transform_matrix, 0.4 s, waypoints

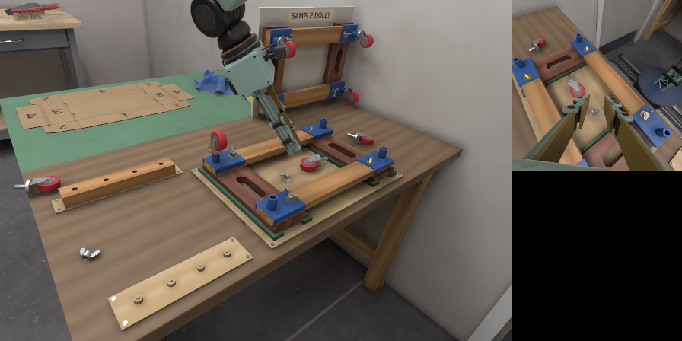R 852 -116 933, -36 -41 -83, -74 68 -1, 35. Base. Camera 358 417 1297, 64 -55 -54, -62 -78 7
matrix: -0.569 -0.737 -0.364 0.852 -0.610 0.675 -0.415 -0.116 0.552 -0.014 -0.834 0.933; gripper: 0.035
base: 0.000 0.000 0.000

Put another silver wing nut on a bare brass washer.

matrix: -0.903 -0.364 -0.228 0.852 -0.352 0.931 -0.093 -0.121 0.246 -0.004 -0.969 0.931; gripper: 0.027
